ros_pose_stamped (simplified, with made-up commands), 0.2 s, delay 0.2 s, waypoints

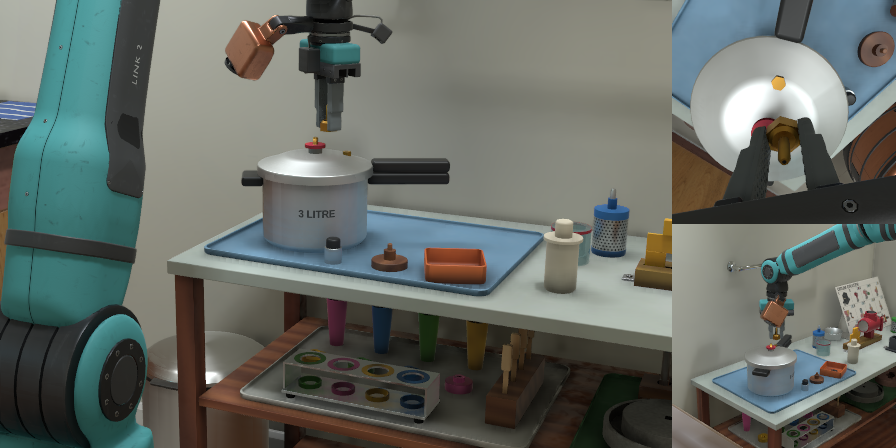R 758 -123 197, 0 0 -100, -76 -65 0, 25. Camera -851 -455 488, 95 19 -27, 20 -98 1
pose: {position: {x: 0.7575, y: -0.1234, z: 0.1967}, orientation: {x: 0.909, y: -0.416, z: 0.001, w: 0.001}}
gripper: {position: 0.0247}

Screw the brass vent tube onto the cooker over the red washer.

pose: {position: {x: 0.7641, y: -0.1057, z: 0.1927}, orientation: {x: 0.964, y: -0.265, z: 0.000, w: 0.000}}
gripper: {position: 0.0207}
